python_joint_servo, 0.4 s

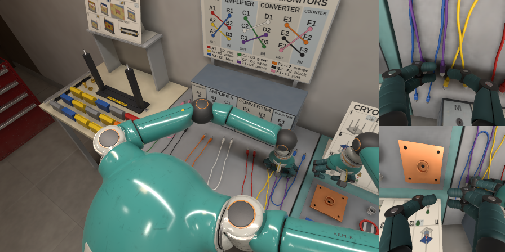R joints 122 109 -96 113 108 -73 -72, 448 -391 114, 10 14 -98, -18 98 13, 18, tips 0 -18 129, 12 17 130, -12 17 130. L joints 124 -1 -85 59 89 -77 2, 448 -241 19, 12 -6 -99, -9 99 -7, 18, tips 0 18 129, 12 -17 130, -12 -17 130. Torso joints 374. Base. Camera -114 -277 868, 51 44 -74, 56 -82 -10
right.servo_j([2.124, 1.902, -1.678, 1.981, 1.883, -1.277, -1.264])
right.gripper.move(0.018)
right.move_thumb(0.000, -0.018, 0.129)
right.move_index(0.012, 0.017, 0.130)
right.move_middle(-0.012, 0.017, 0.130)
left.servo_j([2.166, -0.009, -1.483, 1.029, 1.561, -1.345, 0.031])
left.gripper.move(0.018)
left.move_thumb(0.000, 0.018, 0.129)
left.move_index(0.012, -0.017, 0.130)
left.move_middle(-0.012, -0.017, 0.130)
torso.move(0.374)
base.move(0.000, 0.000, 0.000)

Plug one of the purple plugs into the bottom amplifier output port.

right.servo_j([2.120, 1.900, -1.681, 1.979, 1.882, -1.272, -1.266])
left.servo_j([2.144, -0.038, -1.524, 0.990, 1.564, -1.313, 0.019])
left.gripper.move(0.012)
left.move_thumb(0.000, 0.014, 0.129)
left.move_index(0.012, -0.012, 0.130)
left.move_middle(-0.012, -0.012, 0.130)
torso.move(0.375)
